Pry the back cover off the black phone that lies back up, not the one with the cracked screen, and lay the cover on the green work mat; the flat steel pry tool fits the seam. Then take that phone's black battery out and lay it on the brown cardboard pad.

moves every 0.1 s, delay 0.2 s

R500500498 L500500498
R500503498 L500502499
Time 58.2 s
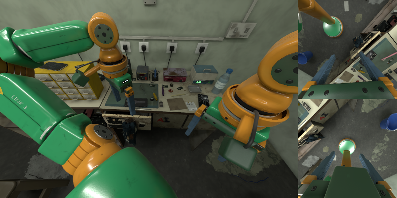C547 R539570274500600500569500428080e567519233 L479571309500600499430500571080e433521291

R500510498e500509501 L500509499e500509501
R500517499e500517501 L500518498e500518500
R500523499e500522501 L500523498e500522500
R500524499e501522501 L500523499e499522501
R500521498e500520500 L500520498e500521501
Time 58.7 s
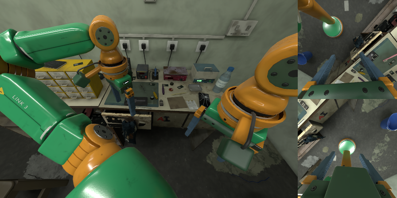C547 R538572274500600500569500428080e568519234 L479573309500600499430500571080e433522291

R500515498e498518500 L500515498e501519499
R500507498e498512500 L500507498e501512499
Le501504500
hold
hold
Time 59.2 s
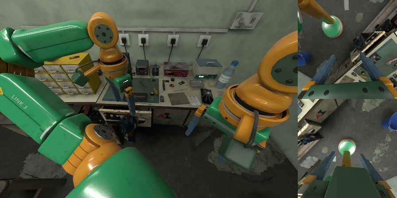C547 R539570274500600500569500428080e567519233 L479571309500600499430500571080e433521291

hold
L501500501500500499500
L502501506500501496500
L504502513500503492500
L506503521500504489500
L507507528500505487500e496528517
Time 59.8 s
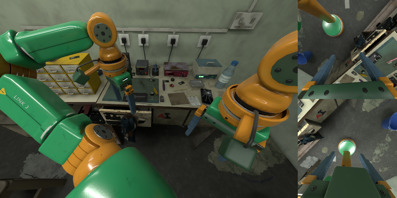C547 R539570274500600500569500428080e567519234 L480572312506600498432505573080e432525293

L509513533500507487500e499535522
L512519536500510488500e505538525
L517526537500512490500e513538528
L522532535501515493500e521537529
Re499500501 L526536531503518497500e529532528
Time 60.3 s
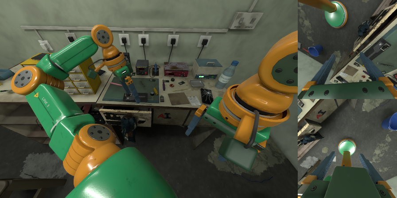C548 R539570274500600500569500428080e568519233 L486580330528596492447523582080e434543305

L529536526504520501500e535525527
L531532521507522506500e541517524
L530528518508523509500e544510520
L526520516510522510500e542502516
L521512515511520511500e537499510
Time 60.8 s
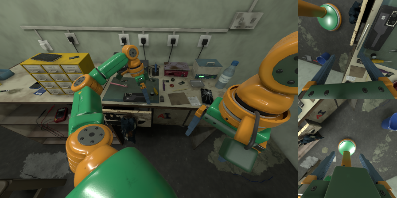C548 R539570274500600500569500428080e567519233 L503600345517598488486515598080e454555318

L515506513510516510500e532497507
L511502510508513509500e524494503
L506499507506508506500
L503499503504504503500
hold
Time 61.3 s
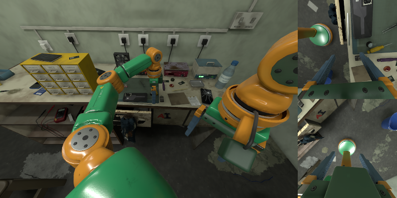C548 R538570274500600500569500428080e567519233 L509602351500600498508502600080e469553321

hold
hold
hold
L500499498
L500499497
L500499497
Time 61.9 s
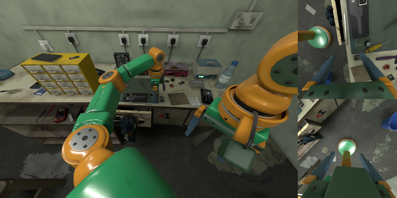C548 R538570274500600500569500428080e567519233 L509602351500600500509500600080e469553321

hold
hold
L500504498500500500460
L500510498500500500460
L499517498500500500460
L499523498500500500476
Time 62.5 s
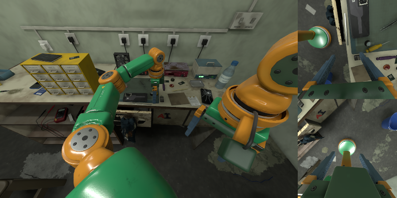C548 R538570274500600500569500428080e567519233 L510603351500600500510500600059e469554321

L500524499
L500522499
L500516498
L500509498
hold
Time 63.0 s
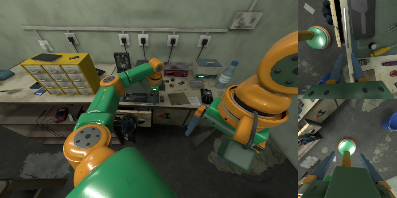C548 R538570274500600500569500428080e567519233 L510616351500600499510501600024e468559321

hold
hold
L499501500501500500476
L499504500
L499506501
L499507501
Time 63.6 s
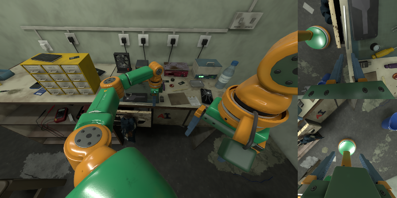C548 R538570274500600500569500428080e567519233 L509617351500600500510500600009e468560321

L500507500
L500506499
L500504498
L500502498
hold
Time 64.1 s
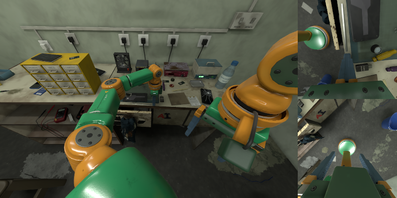C548 R538570274500600500569500428080e567519233 L509621352500600500510500600000e468561320

hold
hold
L500502499
L500504499
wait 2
L500503499499500500514
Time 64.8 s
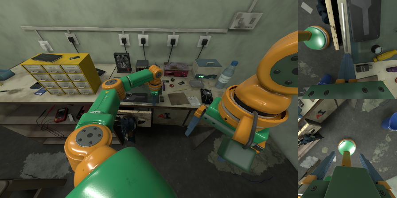C547 R538570274500600500569500428080e567519234 L509621353500600501510499600000e469561321

L500502499
L499500498
L498499497
L497499498
L495499498
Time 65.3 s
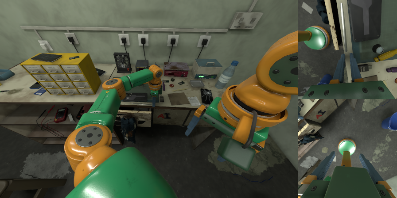C548 R538570274500600500569500428080e567519233 L509621352500600500510500600014e469561320

L492499499
L490499500
L489500500
L489500499
L491499499
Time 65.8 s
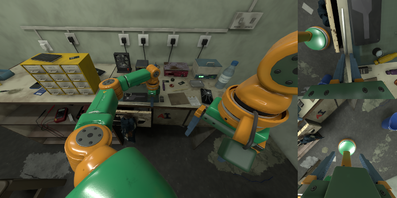C548 R538570274500600500569500428080e567519233 L505621352500600499510501600014e465561320

L493499499
L496500499
L499501499
hold
hold
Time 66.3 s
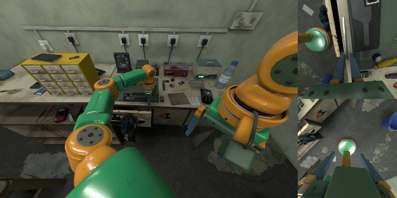C548 R538570274500600500569500428080e567519233 L502621353500600499510501600014e463561320

hold
L500500499501501500486
hold
L500500499500500500500
hold
hold
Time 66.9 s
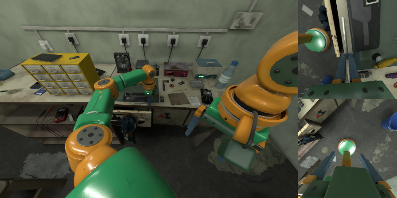C548 R538570274500600500569500428080e567519233 L502621353500600500510500599007e463561320

hold
L500498498
L501495498500501500500
L506490497500505500500
L512486495500509500500
L518486493500515499500
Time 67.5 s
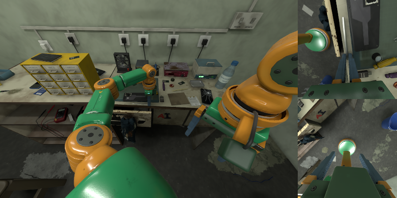C548 R538570274500600500569500428080e567519233 L502620353500600500512500599007e463560320

L521488492500521499500
L521492492500525500500
L520495492501527500500
L519497492501529500500
L518498493500529499500
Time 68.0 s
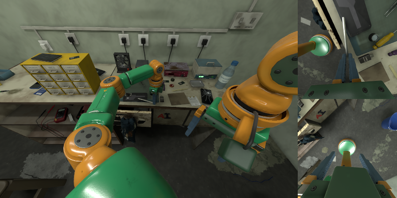C548 R538570274500600500569500428080e567519233 L512614350500600500546500589007e471559321

L518498493500528499500
L518498493500528500500
L517498493500529500500
L518498493501529499500
L518499493501528499500e514496498
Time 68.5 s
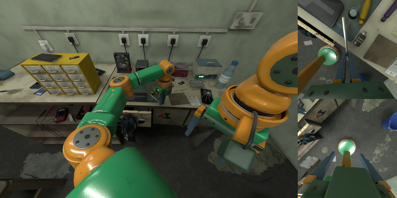C548 R538570274500600500569500428080e567519233 L522613346499600499586501552007e479558320

L517498493500528499500
L517498493500528499500
L517498493500528500500
L516499494501527500500
L515500494501525499500
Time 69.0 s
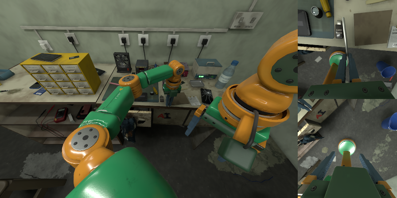C548 R538570274500600500569500428080e567519233 L532612343500600500600500500007e488556319

L512504495500519499500
L508507496500513500500
L504510497501507500500
L501512498501503499500
L499512498
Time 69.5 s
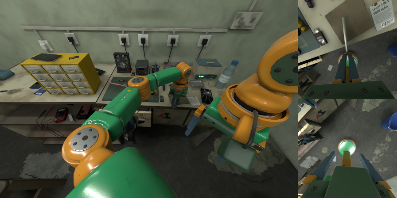C548 R538570274500600500569500428080e567519233 L538614342499600500593501464007e494557317

L499510498500500500500
L499507498
L499504498
L500502498
hold
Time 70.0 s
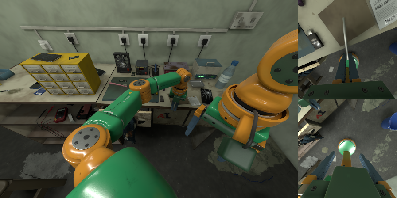C548 R538570274500600500569500428080e567519233 L538620342500600500593500463007e493560316

hold
hold
L500499499
L500498500
L501498503
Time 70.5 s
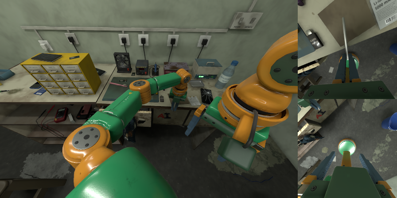C547 R538570274500600500569500428080e567519233 L539620342500600500593500463007e494559316

L502499504
L501500502
L500501500
hold
hold
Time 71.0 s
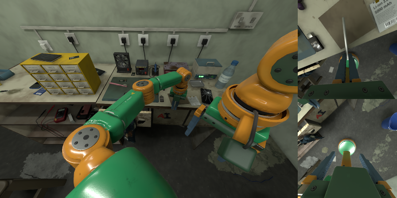C548 R538570274500600500569500428080e567519233 L539620344500600500593500463007e497559315

hold
L499501498500500500510
L499501498500500500509
hold
hold
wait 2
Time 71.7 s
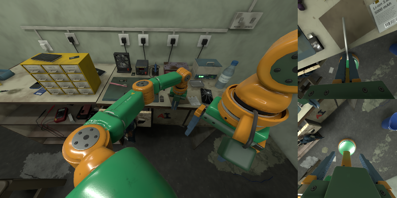C547 R538570274500600500569500428080e567519234 L540620344500600501593500463007e497559315

hold
hold
L499497497
L499495498
L500492498500499499500
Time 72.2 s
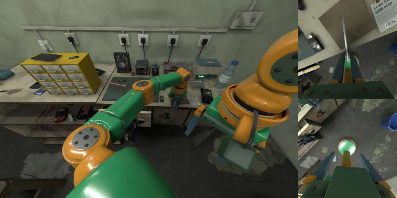C548 R538570274500600500569500428080e567519233 L539620344500600500593500463016e496559315

L500489497501498497500
L500488496503495494508
L499489496505492490500
L499493495506489486500
L499497493508486482500e456506507
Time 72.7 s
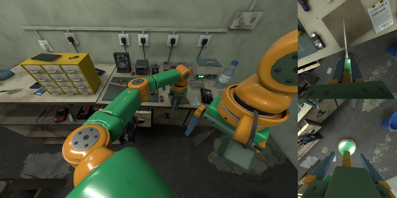C548 R538570274500600500569500428080e566519233 L539615343507600504595495468024e487559319

L499499492509484480500
L499500491508484479500
L500500492508484479500
L499499493509484479500
L498499493509484479500
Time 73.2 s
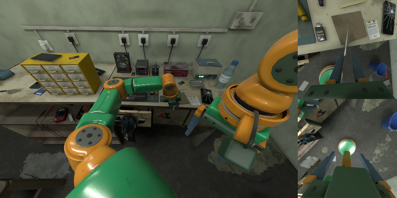C548 R538570274500600500569500428080e567519233 L539614340537589525593464491024e464563320

L498499492509484479500
L498499492509484479500
L497498493509484479500
L496498493509484479500
L496497494509484479500
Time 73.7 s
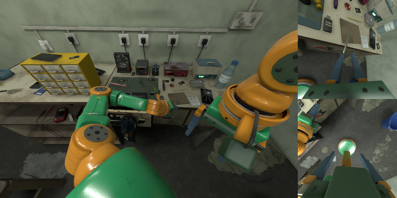C548 R538570274500600500569500428080e567519233 L538614337556563553571430508024e455570315

L496498495510484479500
L496500496510483479500
L497503498510483479500
L499507500510484479500
L500510501509485481500
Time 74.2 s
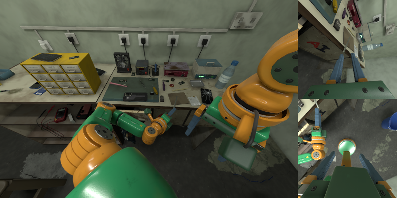C547 R538570274500600500569500428080e567519233 L536614335555529579535407511024e459587306

L500511501508487484500
L500509501506490487500
L500506501503494492500
L500503501501497496500
hold
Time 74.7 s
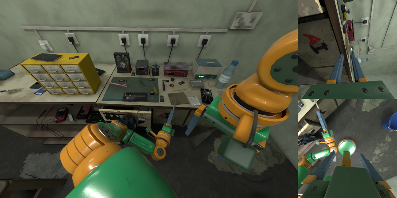C547 R538570274500600500569500428080e567519234 L536619336539502592502400501024e469598295

L500500499500500500500
hold
hold
L502500502
L504499506
L506499510
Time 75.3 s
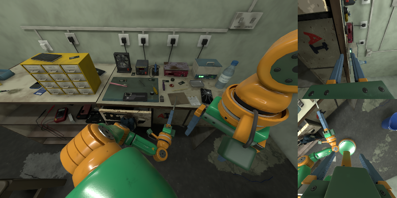C547 R538570274500600500569500428080e567519234 L536620336538500593500400500024e470598295

L508499513e509496506
L508499514
L506499513
L504500510
L503499506
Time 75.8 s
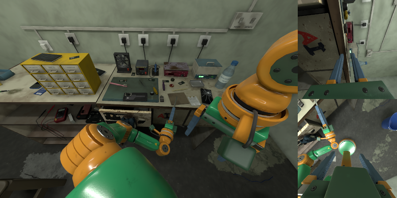C547 R538570274500600500569500428080e567519234 L540619343538500593500400500024e473597297

L501499502
hold
hold
L500499499500500500476
hold
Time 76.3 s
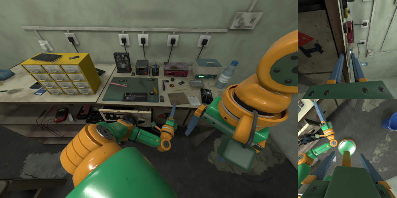C547 R538570274500600500569500428080e567519234 L541619346538500593500400500024e474596298

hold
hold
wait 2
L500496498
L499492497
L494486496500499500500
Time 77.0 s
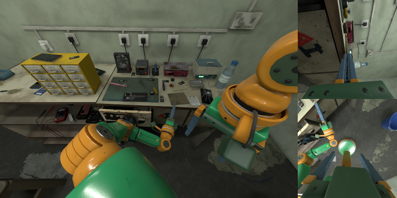C547 R538570274500600500569500428080e567519234 L541619346538500593500400500001e473596298

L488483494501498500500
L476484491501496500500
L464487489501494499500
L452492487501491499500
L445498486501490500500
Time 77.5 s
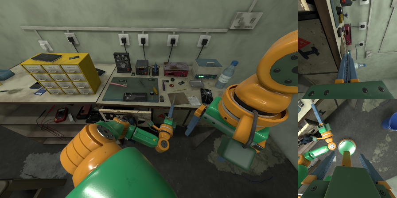C547 R538570274500600500569500428080e567519234 L533612342534501594501400501002e465594300

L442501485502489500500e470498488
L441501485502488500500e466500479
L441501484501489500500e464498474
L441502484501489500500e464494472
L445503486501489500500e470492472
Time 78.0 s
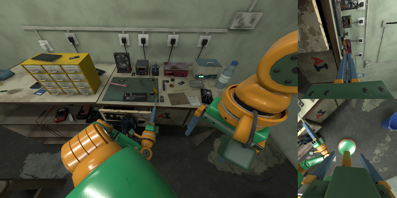C547 R538570274500600500569500428080e567519234 L503612335517501598500400501003e447592292

L451505487501490500500e475492474
L464508490501493500500e484495479
L475511494501495500500e491498483
L487510497e497501487
L495507498e500503491
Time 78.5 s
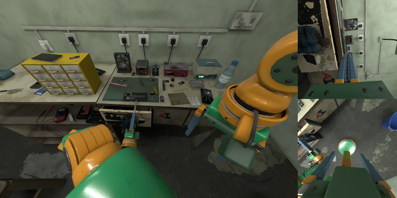C547 R539570275500600500569500428080e567519234 L479615330503500600500400500001e435589281

L499504499
hold
hold
L500501500
L500502502
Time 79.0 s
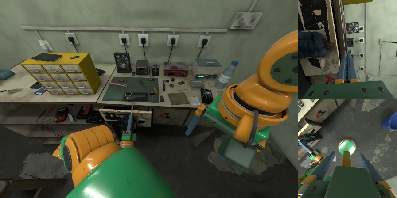C547 R539570275500600500569500428080e567519234 L477618330501500600500400500001e435589278

L500502504
L499502505
L500502504
L501501502
L500500501
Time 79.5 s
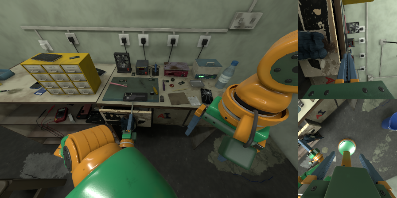C547 R539570275500600500569500428080e567519234 L477619332501500600500400500001e435589279

hold
L500501499
L500501500
hold
hold
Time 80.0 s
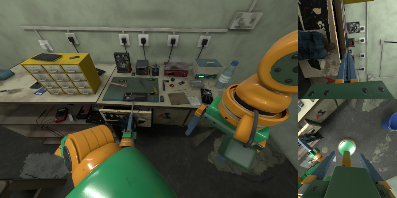C547 R539570275500600500569500428080e567519234 L477620333501500600500400500001e435590279

L500500500
L500501501
hold
L500500500
hold
hold
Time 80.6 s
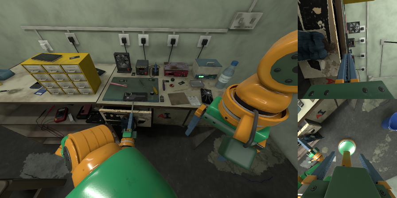C547 R539570275500600500569500428080e567519234 L477620334501500600500400500001e436590280

hold
hold
hold
L500500500
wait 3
L500499499500500504500
L500499499500500508500
L500499500500500511500
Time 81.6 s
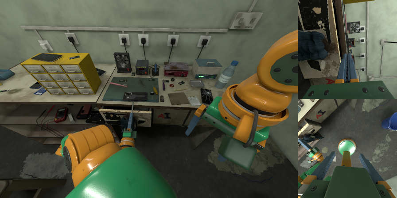C547 R539570275500600500569500428080e567519234 L477620334501500600501400500001e436590280

L500500500501500513500
L500500499501500514500
L500499499500500514500
L500499499500500514500
L500500499500500514500
